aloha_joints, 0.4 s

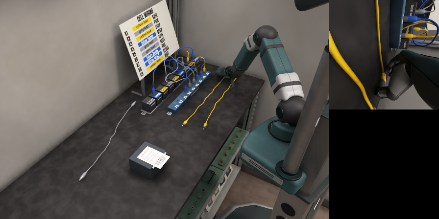R joints 29 55 96 -29 -62, 647 -356 2, 20 -72 -67, 96 26 0, 9, tips 17 26 106, 18 58 108, 6 43 74. Torso joints 659. Base. Camera -303 957 1027, 59 -51 -63, -66 -76 0
[0.512, 0.964, 1.672, -0.502, -1.074, 0.10, 0.017, 0.026, 0.106, 0.018, 0.058, 0.108, 0.006, 0.043, 0.074, 0.659, 0.000, 0.000, 0.000]

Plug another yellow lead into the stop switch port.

[0.511, 0.967, 1.673, -0.502, -1.075, 0.05, 0.017, 0.029, 0.106, 0.019, 0.053, 0.107, 0.007, 0.044, 0.074, 0.659, 0.000, 0.000, 0.000]
